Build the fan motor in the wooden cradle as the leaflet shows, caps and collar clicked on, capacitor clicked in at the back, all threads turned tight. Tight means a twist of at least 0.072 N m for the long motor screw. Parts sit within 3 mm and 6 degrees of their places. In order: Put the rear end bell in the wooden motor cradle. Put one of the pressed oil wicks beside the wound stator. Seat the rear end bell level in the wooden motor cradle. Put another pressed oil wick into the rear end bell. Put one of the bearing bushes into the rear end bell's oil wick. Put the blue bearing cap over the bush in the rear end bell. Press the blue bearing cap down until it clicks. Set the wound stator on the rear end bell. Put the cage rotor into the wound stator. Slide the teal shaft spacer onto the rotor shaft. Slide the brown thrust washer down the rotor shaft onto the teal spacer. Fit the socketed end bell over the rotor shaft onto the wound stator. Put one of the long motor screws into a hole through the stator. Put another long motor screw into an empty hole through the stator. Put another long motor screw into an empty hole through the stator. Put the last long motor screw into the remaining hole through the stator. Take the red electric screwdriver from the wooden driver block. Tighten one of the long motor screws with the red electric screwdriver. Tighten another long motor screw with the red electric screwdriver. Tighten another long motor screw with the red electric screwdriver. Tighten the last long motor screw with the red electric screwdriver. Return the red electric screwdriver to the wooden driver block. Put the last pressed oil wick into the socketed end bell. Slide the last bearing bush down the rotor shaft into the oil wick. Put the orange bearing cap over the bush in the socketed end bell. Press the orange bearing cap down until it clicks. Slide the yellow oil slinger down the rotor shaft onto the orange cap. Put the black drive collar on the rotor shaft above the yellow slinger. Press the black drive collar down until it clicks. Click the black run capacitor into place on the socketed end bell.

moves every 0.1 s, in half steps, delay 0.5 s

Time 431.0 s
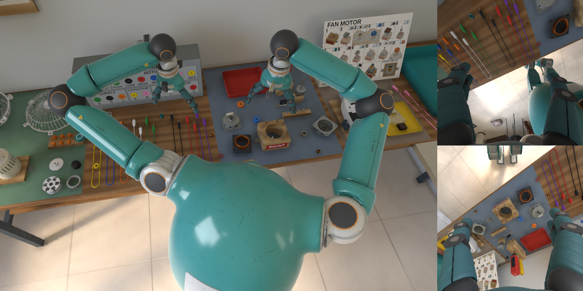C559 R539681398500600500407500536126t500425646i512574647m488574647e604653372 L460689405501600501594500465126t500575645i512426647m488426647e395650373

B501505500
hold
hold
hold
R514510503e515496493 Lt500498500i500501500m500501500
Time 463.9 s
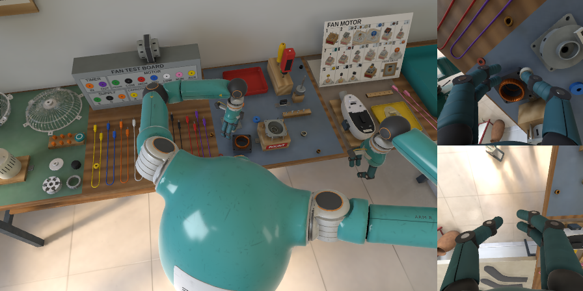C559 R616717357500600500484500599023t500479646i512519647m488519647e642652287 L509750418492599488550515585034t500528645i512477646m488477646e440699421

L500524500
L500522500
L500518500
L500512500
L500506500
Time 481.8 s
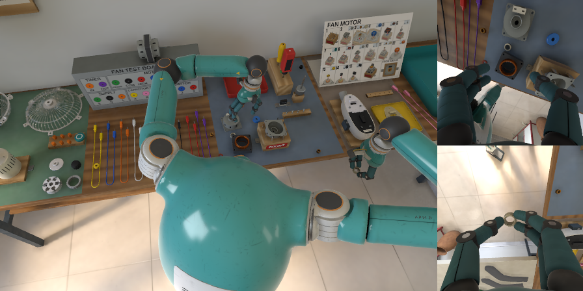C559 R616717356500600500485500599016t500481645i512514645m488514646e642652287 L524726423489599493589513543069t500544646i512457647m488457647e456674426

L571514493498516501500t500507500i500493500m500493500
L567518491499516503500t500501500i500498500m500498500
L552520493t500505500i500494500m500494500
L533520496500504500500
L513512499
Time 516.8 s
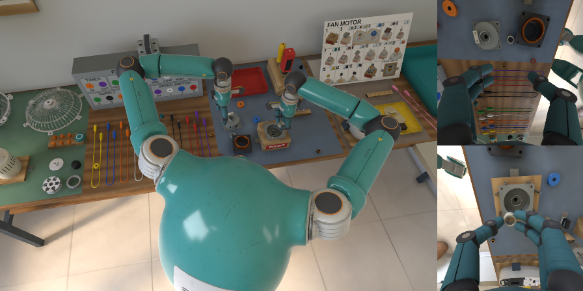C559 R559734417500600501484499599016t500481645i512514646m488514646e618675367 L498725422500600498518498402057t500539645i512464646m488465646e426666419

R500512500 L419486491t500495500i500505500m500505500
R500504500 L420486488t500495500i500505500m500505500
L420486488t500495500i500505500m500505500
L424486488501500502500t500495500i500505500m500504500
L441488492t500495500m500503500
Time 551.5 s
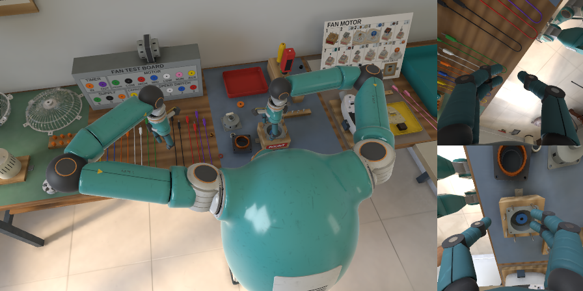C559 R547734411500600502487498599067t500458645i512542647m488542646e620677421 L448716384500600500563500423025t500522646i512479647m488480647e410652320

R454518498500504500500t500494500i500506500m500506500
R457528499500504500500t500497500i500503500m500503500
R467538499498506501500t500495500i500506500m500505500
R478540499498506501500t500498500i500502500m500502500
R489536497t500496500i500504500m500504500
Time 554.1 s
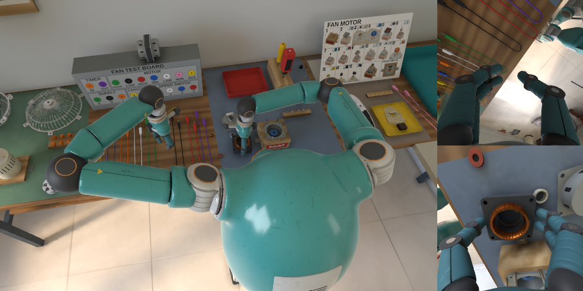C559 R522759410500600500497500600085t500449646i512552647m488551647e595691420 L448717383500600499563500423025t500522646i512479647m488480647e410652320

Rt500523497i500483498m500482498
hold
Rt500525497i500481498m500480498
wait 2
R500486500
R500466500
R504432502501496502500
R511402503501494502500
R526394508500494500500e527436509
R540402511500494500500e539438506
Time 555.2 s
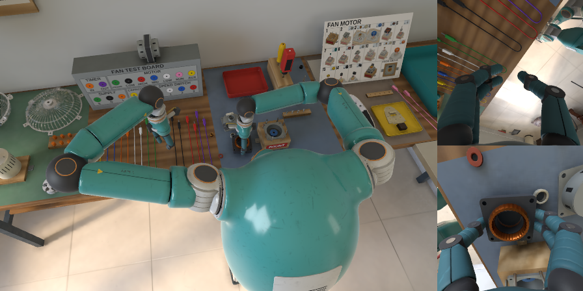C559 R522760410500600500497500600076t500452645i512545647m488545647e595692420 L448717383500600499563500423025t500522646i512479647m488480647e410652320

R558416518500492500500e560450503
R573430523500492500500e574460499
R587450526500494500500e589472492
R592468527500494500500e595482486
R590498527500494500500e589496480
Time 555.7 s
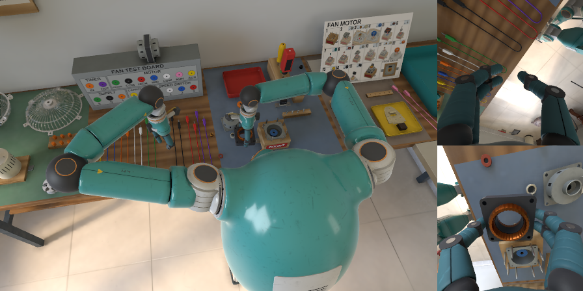C559 R525742411500600500493500600076t500452645i512545647m488545647e599682422 L448717383500600499563500423025t500522646i512479647m488480647e410652320

R576526521499494498500e577512480
R547536515e548516487
R519534507500498500500e520516495
R503518501e503510498
Re500502500
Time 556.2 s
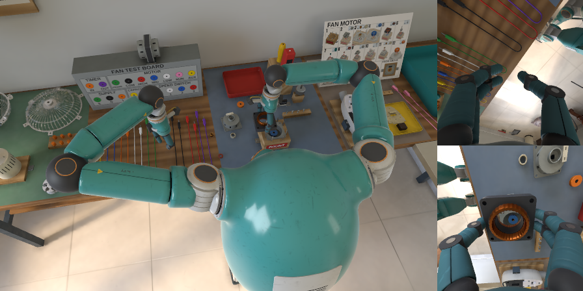C559 R543727416499600501488499599076t500452645i512545647m488545647e620672421 L448717384500600499563499423025t500522646i512479647m488480647e410652320

hold
hold
R500508500499500498500
R499520498
R499530498
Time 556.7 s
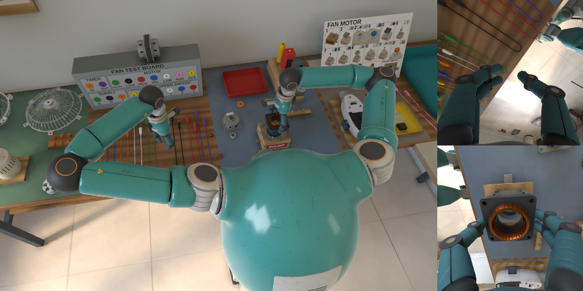C559 R557734420499600500484500599076t500452646i512545647m488545647e631677418 L448717384500600499563499423025t500522646i512479647m488480647e410652320

R500530500
R500532500
R500528500
R499522498
R500518500t500519498i500486499m500485499
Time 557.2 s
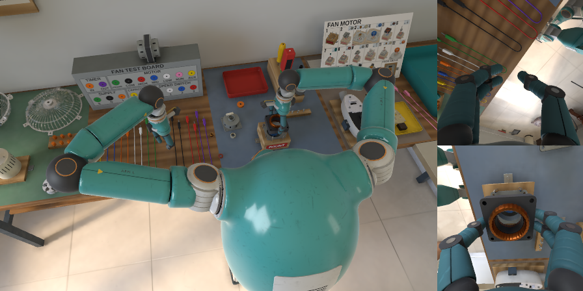C559 R557737420500600500484500599076t500452646i512545647m488545647e631678418 L448717384500600499563500423025t500522646i512479647m488480647e410652320

R500510500t500506500i500495500m500495500
Rt500499500i500501500m500501500
Rt500498500i500502500m500502500
Rt500497500i500503500m500503500
Rt500496500i500504500m500504500
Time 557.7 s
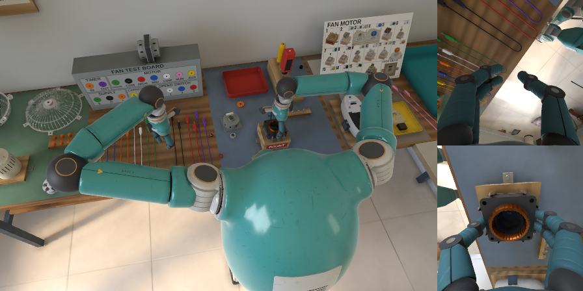C559 R557745420500600500484500599076t500452646i512545647m488545647e631683418 L448717384500600499563499423025t500522646i512479647m488480647e410652320

Ri500505500m500505500
Rt500499500
Ri500502500m500502500
hold
hold
hold
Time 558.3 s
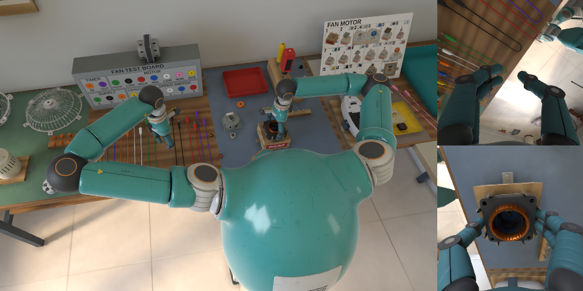C559 R557747420500600500484500599083t500448645i512548647m488549647e631684418 L448717383500600499563499423025t500522646i512479647m488480647e410652320

R500484500
R501464502t500502500
R508440514499502498500t500501500i500499500m500499500
R519424531499504498500t500503500i500496500m500496500e516450495
R533420553500508500500t500505500
R544426571500510500500t500502500i500498500
R550436580500512500500t500503500i500497500m500497500
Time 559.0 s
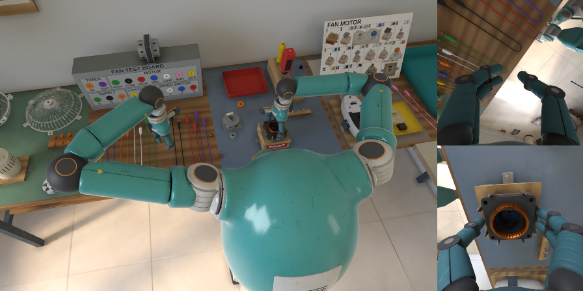C559 R557745420500600500484500599088t500447645i512552647m488552647e631683418 L448717384500600499563499423025t500522646i512479647m488480647e410652320

R551434582500512500500t500499500i500498500m500498500
R550434580500512500500t500508500i500492500m500493500
R551436582502512499500t500503500i500495500m500495500
R552436583502514499500t500503500i500495500m500495500
R553444585502514499500t500501500i500495500m500495500
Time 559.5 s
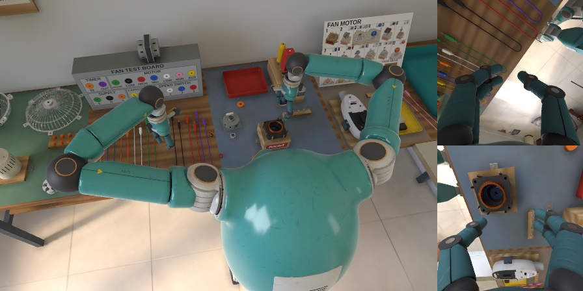C559 R565726432500600499490501600080t500451645i512549647m488548647e636672416 L448717383500600499563499423025t500522646i512479647m488480647e410652320

R555468588502512499500t500503500i500496500
R554498587502512499500t500504500i500495500m500495500
R545542573502514499500t500505500e488514507
R533582557502514499500t500505500i500495500m500495500e494530506
R519604535500512500500t500505500e500544504
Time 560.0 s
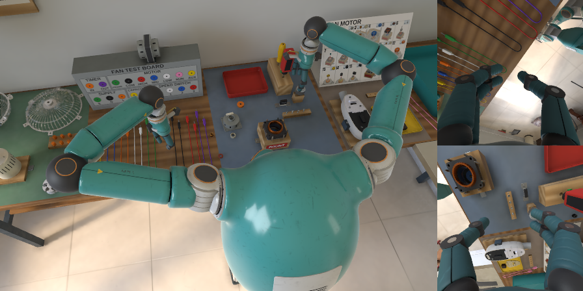C559 R579708454500600499502501600070t500455646i512542647m488542647e639665413 L448717383500600499563500423025t500522646i512479647m488480647e410652320

R511606517500510500500t500505500i500496500m500496500e505548504
R504584507503508501500t500503500
R502556503t500510499i500492499m500492499
R501526502t500504499i500497499m500497499
Rt500499500i500501500m500501500
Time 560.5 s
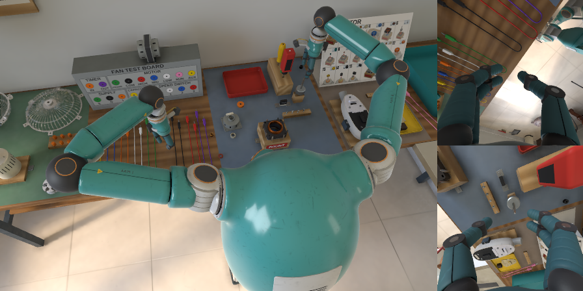C559 R591717473500600499514501599058t500461646i512536647m488536647e636666415 L448717383500600499563500423025t500522646i512479647m488480647e410652320

Rt500496500
Rt500497501
R500502500
R499516498
R499532498t500501500i500499500m500499500
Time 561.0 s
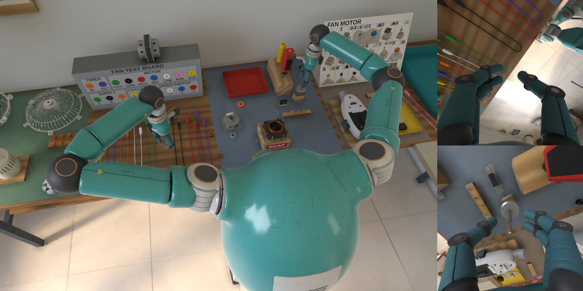C559 R592733475500600500519500598043t500469645i512530646m488530646e637675416 L448717383500600499563500423025t500522646i512479647m488480647e410652320

R502544499
R502550499
R499542498t500505499i500497499m500497499
R500530500t500501500i500499500m500499500
R500514500t500501500
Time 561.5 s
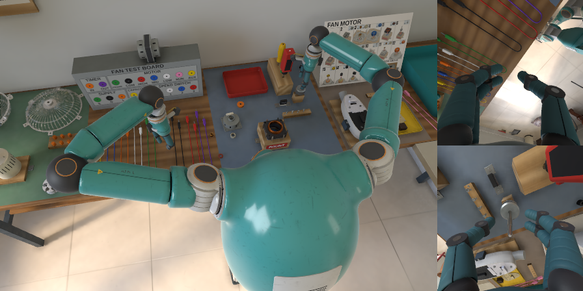C559 R592736475500600500519500598050t500465646i512533647m488533647e637676415 L448717383500600499563500423025t500522646i512479647m488480647e410652320

hold
hold
Rt500504500i500496500m500496500
Rt500505500i500495500m500495500
Rt500505500i500495500
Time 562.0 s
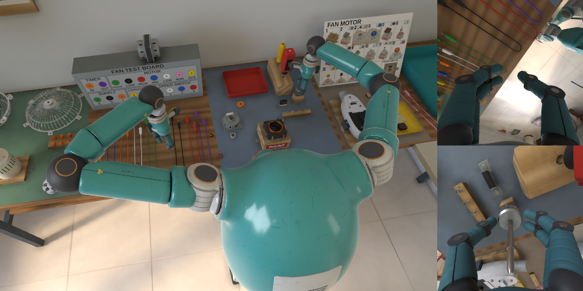C559 R592746475500600500519500598045t500468645i512531646m488531646e637681415 L448717383500600499563499423025t500522646i512479647m488480647e410652320

Rt500500501i500495500m500495500
Rt500501500i500499500m500499500
Rt500507498i500495499m500496499
Rt500514496i500492498m500492498
Rt500517495i500489497m500489497
Ri500488497
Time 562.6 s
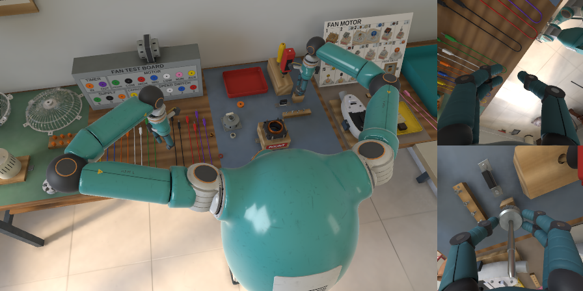C559 R592746474500600500519500598039t500471646i512528647m488528647e637682415 L448717383500600499563499423025t500522646i512479647m488480647e410652320

Ri500487496m500487496
Rt500515495
Rm500488497
Ri500488497
R500496500
R500486500
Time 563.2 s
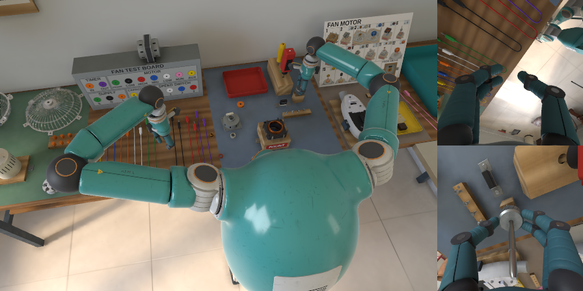C559 R592746474500600500519500598036t500473645i512527647m488527646e637682415 L448717383500600499563499423025t500522646i512479647m488480647e410652320

R498470501
R498444501
R498422497
R485418476e507456496
R469430451e512460493
R456450429499500498500e514472492
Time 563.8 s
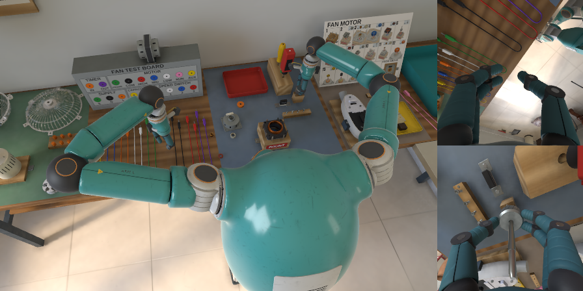C559 R592745474500600500519500598036t500473645i512526646m488526646e637681415 L448717384500600499563499423025t500522646i512479647m488480647e410652320

R447466415e512484493
R444474410e509488495
R444476410e502486499
R445480412e494488501
R444478410e487488506
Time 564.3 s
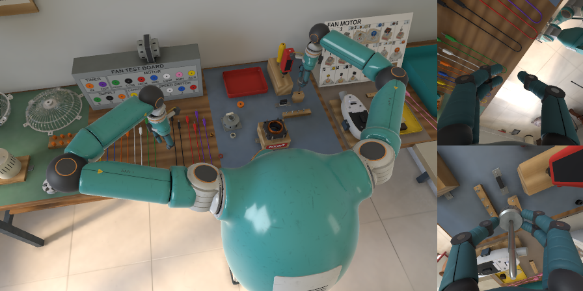C559 R588728470500600500519500598036t500473645i512526647m488526646e639673414 L448717384500600500563500423025t500522646i512479647m488480647e410652320

R444476410e479486508
R444482410
R445486414
R450502420
R466518446
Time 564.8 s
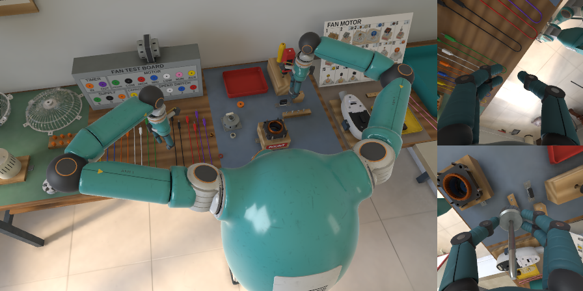C559 R574721446501600500519499598036t500473645i512526647m488526646e640669414 L448717383500600499563499423025t500522646i512479647m488480647e410652320

R482524471
R494518490
R499506498498500501500
hold
hold
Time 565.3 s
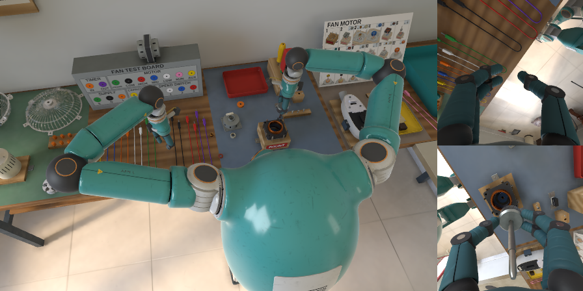C559 R559718423501600501519499598036t500473645i512526647m488526646e632667417 L448717383500600499563499423025t500522646i512479647m488480647e410652320

R500506500
R500516500
R502532499
R502542499501500502500
R502546499
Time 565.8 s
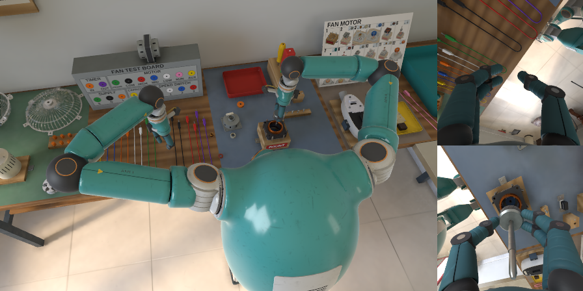C559 R557721420500600500519500598036t500473645i512526647m488526646e630669418 L448717384500600499563499423025t500522646i512479647m488480647e410652320

R502542499
R500534500
R500522500
R500512500
R500506500
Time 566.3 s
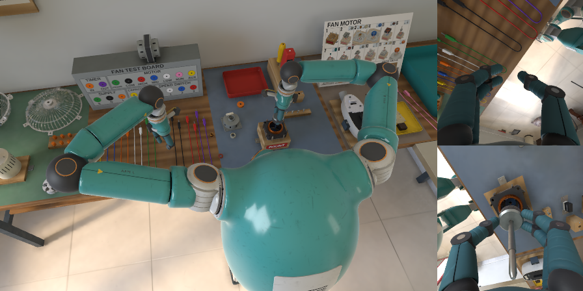C559 R557728419500600500519500598036t500473645i512526647m488526646e631673418 L448717384500600499563499423025t500522646i512479647m488480647e410652320

hold
R500500500
hold
hold
R500500500
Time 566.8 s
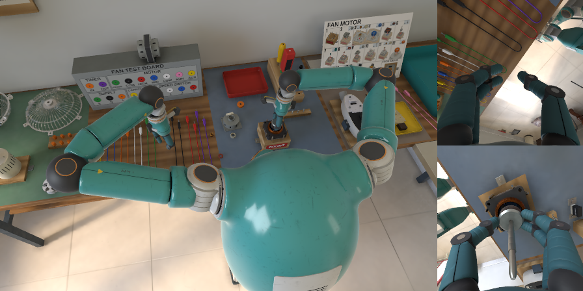C559 R557736419499600500519500598036t500473645i512526647m488526646e631677418 L448717384500600499563499423025t500522646i512479647m488480647e410652320

R500504500
R500506500
R500506500t500512497i500490498m500491498
R499504498t500504499i500497499m500497499
Rt500499500i500501500m500501500
Rt500498500i500502500m500502500
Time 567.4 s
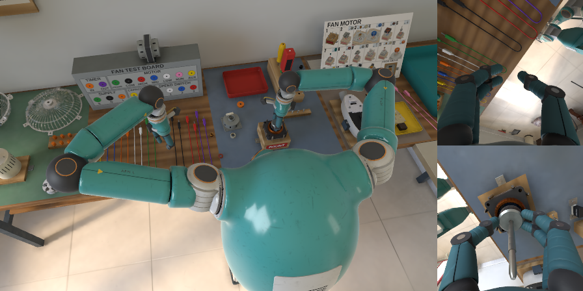C559 R557737420500600500519500598036t500473645i512526647m488526646e631678418 L448717383500600499563499423025t500522646i512479647m488480647e410652320

Rt500497500i500503500m500503500
Rt500496500i500503500
hold
hold
Ri500501500m500501500
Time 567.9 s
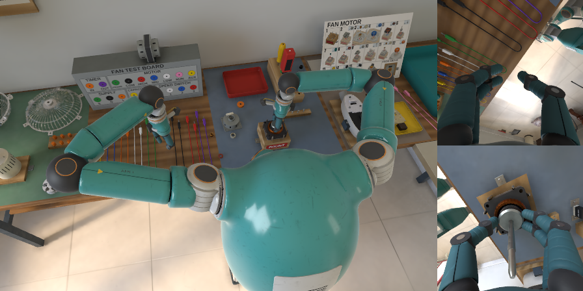C559 R557739419500600500519500598038t500472646i512528647m488528647e631679418 L448717384500600499563499423025t500522646i512479647m488480647e410652320

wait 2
R500486500 L496508517
R503468501t500501500i500499500m500499500 L492518536500498500500
R514448503e515462493 L484530562500496500500
R534438505t500503500i500497500m500497500 L478540582500494500500
R565450509t500504499i500497499 L477546592500494500500
R592472511t500503500i500497500m500497500 L477550596502492499500
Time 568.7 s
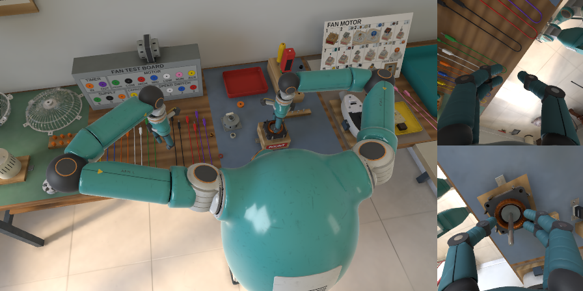C559 R557739419500600500519500598045t500468645i512531647m488530647e631679418 L448717383500600499563499423025t500522646i512479647m488480647e410652320

R607480509t500503500i500498500 L478548598503492501500
R608482504t500507499i500495499m500495499 L477548596503492501500
R607484497t500504500i500495500m500495500 L475548596503492501500e521536576
R608484492t500502500i500498500m500498500 L474548598501492502500
R607484483t500505499i500495499m500495499 L477546599501494502500
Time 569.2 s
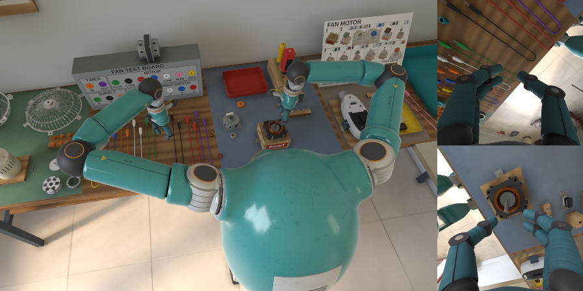C559 R564726420499600500519500598041t500471645i512529647m488529647e639671414 L444725401500600499566499425025t500522646i512479647m488480647e409660336

R606484477t500504500i500496500m500496500 L476546597503494501500
R603486472 L476548595503492501500
R595484472501500497500t500503501i500497501m500497501 L477544592503492501500
R574488475i500496501m500496501 L483534572
R548492482t500502500i500499500m500498500 L487522548
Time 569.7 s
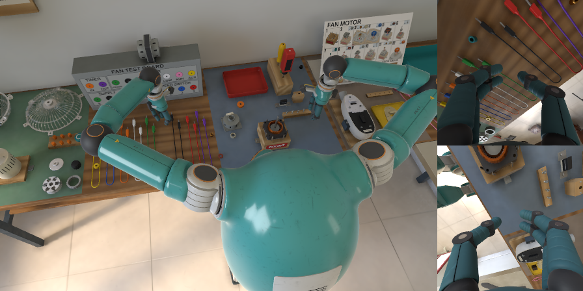C559 R593722420499600500519500598030t500476645i512524646m488523646e663665395 L437739427501600499572499430025t500522646i512479647m488480647e414671357

R523496491t500507497i500494498m500494498 L494510525
Rt500501500i500499500m500499500
Rt500499501 L498500501
Ri500501501
hold
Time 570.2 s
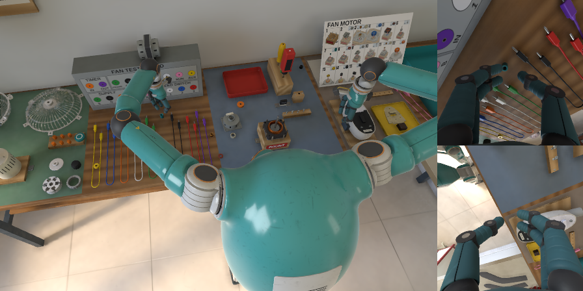C559 R618717413500600501519499598020t500481645i512519647m488519647e677654367 L431750450501600499576499434025t500522646i512479647m488480647e427682377

L496504493500498500500
L492510484t500498499i500502499m500501499
R500500500 L490522480t500498500m500501500
L488532481t500497500i500504500m500503500
L494536487t500497499i500502499m500502499
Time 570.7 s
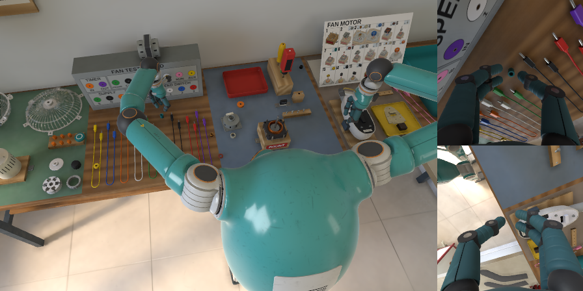C559 R621717412500600500519500598016t500483645i512517647m488517647e678652364 L430752453500600500575500434025t500522646i512479647m488480647e430683379

L498536497t500497500i500502500m500503500
L501528502t500497499
L500520500t500496499i500502500m500503500
Lt500499500i500501500m500501500
L500502500t500501501
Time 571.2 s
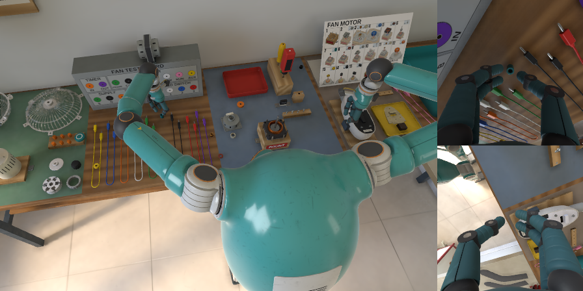C559 R621717412500600500519500598017t500483646i512517647m488517647e678652364 L428756449500600500576500435021t500520646i512481646m488481647e427684376

Lt500498501i500503500m500504500
Lt500496500i500504500
L500500500t500495500m500505500
Lt500495500i500504500m500505500
Lt500501500i500499500m500505500
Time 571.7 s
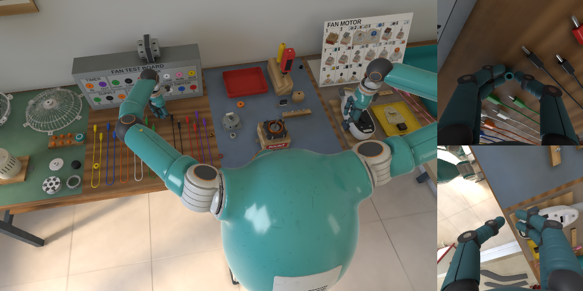C559 R621717412500600500519500598017t500483646i512517647m488517647e678652364 L428762449500600500576500435014t500515645i512484646m488484646e427688376

Lt500501500m500505500
Lm500506500
Lt500497499i500502500m500502499
Lt500495498i500503499m500502498
hold
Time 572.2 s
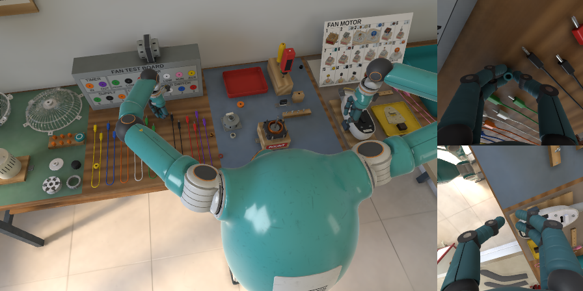C559 R621717412500600500519500598017t500483646i512517647m488517647e678652364 L428762449500600500576500435007t500512646i512487647m488489647e427688376

Li500503499
Li500504499
Lm500501500
L502498499
L506484499
